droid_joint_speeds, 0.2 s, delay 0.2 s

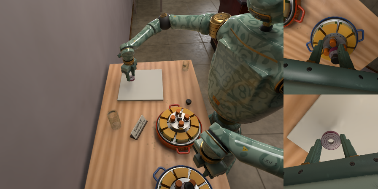R joints 84 55 -96 77 -119 88 47, 516 -397 92, 1 -1 -100, -76 -65 0, 45. L joints 119 60 -117 114 128 -96 80, 421 301 226, 0 0 -100, -3 100 0, 36. Torso joints 398. Base. Camera 648 454 867, -15 -65 -75, -95 30 -7

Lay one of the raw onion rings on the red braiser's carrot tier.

[0.14, -0.12, -0.01, 0.64, -0.15, 0.23, 0.73, 0.60, 0.00, 0.00, 0.00, 0.00, 0.00, 0.00, 0.00, 0.68, -0.001, 0.000, 0.000, 0.00]
